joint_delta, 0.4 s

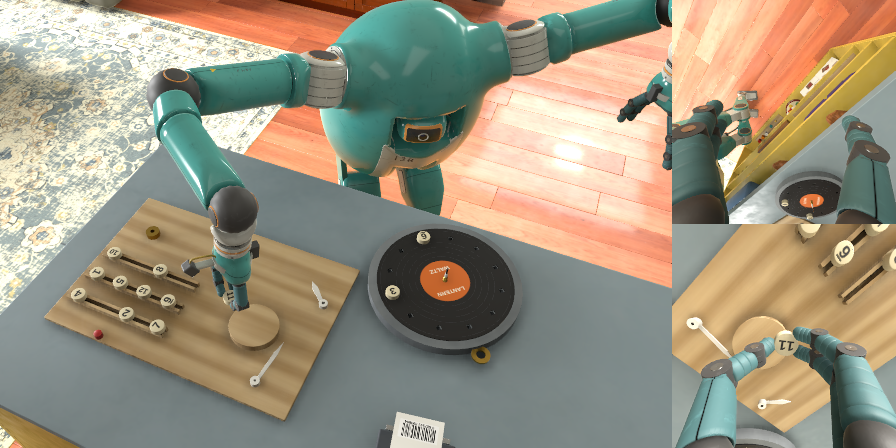R joints 131 100 -103 94 -81 91 4, 480 -491 88, -4 -14 -99, -97 -24 7, 18, tips 0 -17 145, 12 18 147, -12 17 146. L joints 138 112 -84 119 -65 105 39, 370 381 186, 0 1 -100, 100 -2 0, 126, tips 0 75 145, 12 -74 147, -12 -74 146. Torso joints 373. Base. Camera 1119 -456 986, -64 16 -75, 24 97 0

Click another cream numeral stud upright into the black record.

R528360490515570498858486t500510496i500491497m500492497 L500500500500500500499500i500501500m500500500 B500500500
